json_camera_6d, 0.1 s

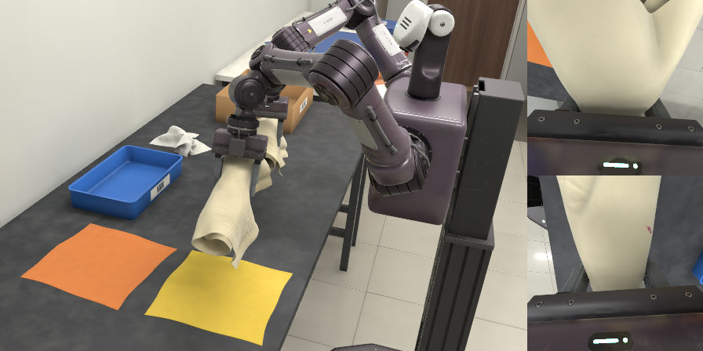R 2 -94 1563, -6 89 46, -99 -10 6, 64. L -63 27 1269, -13 97 22, 98 16 -11, 67. Base. Camera 845, 6 -89 -45
{"right": {"position": [0.002, -0.094, 1.563], "rotation": [-0.096, 0.451, -0.888, -0.994, -0.097, 0.058], "gripper": 0.064}, "left": {"position": [-0.063, 0.027, 1.269], "rotation": [0.141, -0.197, 0.970, 0.981, 0.159, -0.111], "gripper": 0.067}, "base": [0.000, 0.000, 0.000]}

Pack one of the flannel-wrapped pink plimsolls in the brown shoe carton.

{"right": {"position": [0.002, -0.095, 1.563], "rotation": [-0.096, 0.452, -0.887, -0.994, -0.097, 0.058], "gripper": 0.055}, "left": {"position": [-0.062, 0.026, 1.269], "rotation": [0.141, -0.195, 0.971, 0.981, 0.159, -0.110], "gripper": 0.057}, "base": [0.001, -0.002, -0.001]}
